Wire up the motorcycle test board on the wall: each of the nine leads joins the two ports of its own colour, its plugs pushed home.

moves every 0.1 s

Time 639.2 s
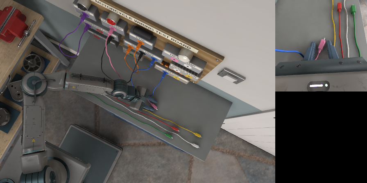C581 R522833286570567474466500406028e397767300

hold
hold
hold
hold
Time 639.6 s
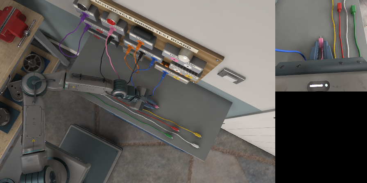C581 R522833286570567474466499406011e397767300

hold
hold
hold
hold
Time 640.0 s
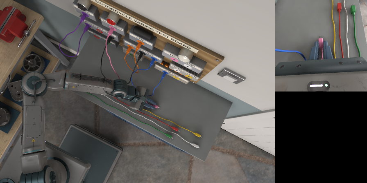C581 R522833286570567474466499406011e397767300

hold
hold
hold
hold
